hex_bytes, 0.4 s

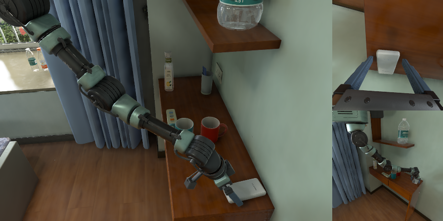R 185 658 437, 47 87 11, -23 0 97, 80. Camera 682, -2 61 79, 100 3 0

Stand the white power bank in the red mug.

82C7FD852800800800000
